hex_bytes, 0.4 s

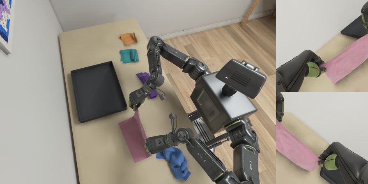R -10 894 436, -15 98 -15, -88 -20 -44, 0, tips 13 39 125, 20 50 125, 4 49 125, -13 47 122, -27 49 110. L 63 889 220, -22 98 2, 96 21 19, 0, tips 16 -42 125, 22 -54 126, 4 -46 125, -13 -47 122, -28 -49 110. Base. Camera 1835, 0 85 52, 100 0 0

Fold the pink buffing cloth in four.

8186BE8BC7EB7EF7FDFF280080080080080080080080080080080080080080080081E9468BC800800800FFF800800800800800800800800800800800800800800800800800800
